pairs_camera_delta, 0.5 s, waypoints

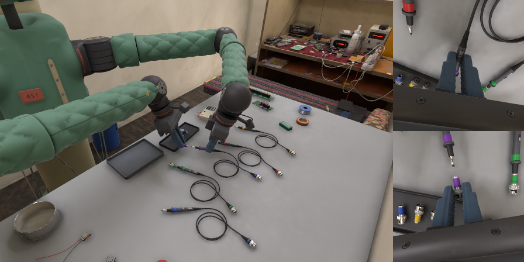R -54 40 821, 39 79 48, -21 58 -79, 13. L 45 56 808, -32 72 61, -20 58 -79, 8. Camera 563, 2 -80 -60

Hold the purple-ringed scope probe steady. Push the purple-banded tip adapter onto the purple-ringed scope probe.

R: position x=+3 y=+1 z=+1 rotation rx=-0.1 ry=-0.3 rz=-0.4 grip=-12 | L: position x=+0 y=+0 z=+1 rotation rx=-0.1 ry=+0.0 rz=+0.0 grip=-8
